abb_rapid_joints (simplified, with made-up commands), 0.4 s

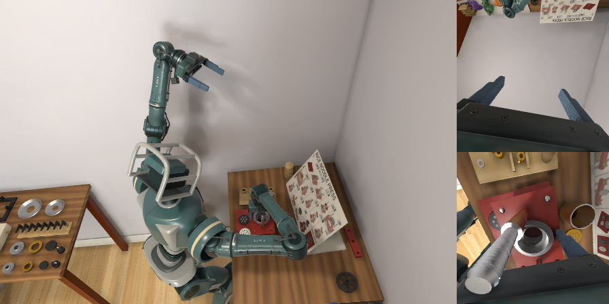R joints 100 53 -105 127 -89 81 24, 356 -186 892, 0 0 -100, 76 -65 0, 90. L joints 165 -12 128 22 113 105 156, 346 19 1596, 33 -86 -39, 91 40 -10, 110. Torso joints 340. Base. Camera -181 -744 2212, 39 55 -73, 74 -66 -10
T_ROB_R: MoveAbsJ [100.4,52.7,-104.9,127.0,-89.1,80.9,23.6], v10, fine, tool0;
T_ROB_R: g_MoveTo 90.4;
T_ROB_L: MoveAbsJ [164.6,-11.6,128.2,22.1,112.9,105.5,156.0], v10, fine, tool0;
T_ROB_L: g_MoveTo 110.0;
Set_torso [340.1];
Set_base [0.0,0.0,0.0];

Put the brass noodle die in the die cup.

T_ROB_R: MoveAbsJ [105.6,53.8,-99.6,124.0,-80.9,87.3,12.4], v150, fine, tool0;
T_ROB_R: g_MoveTo 72.4;
T_ROB_L: MoveAbsJ [164.5,-11.5,128.2,21.8,112.9,105.4,156.1], v10, fine, tool0;
Set_base [0.1,0.1,0.0];
